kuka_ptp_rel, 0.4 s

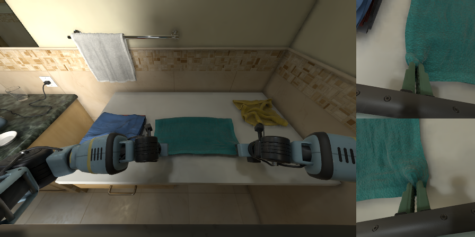R joints 109 64 -111 126 -139 61 -102, 469 -288 826, 47 1 -88, 1 -100 -1, 6. L joints 84 31 -83 118 33 -91 83, 472 95 824, 48 0 -88, 0 -100 0, 4. Torso joints 420. Base. Head 0 46. Camera 188 0 1329, 70 0 -72, 0 -100 0

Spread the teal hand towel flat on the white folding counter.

R: PTP_REL {A1 -1.85, A2 1.01, A3 -1.24, A4 2.14, A5 0.35, A6 0.72, A7 0.55}
R: GRIP(7.3)
L: PTP_REL {A1 -2.51, A2 0.03, A3 -0.53, A4 1.83, A5 1.30, A6 -1.66, A7 1.70}
L: GRIP(0.0)
SET_torso({t1 1.0})
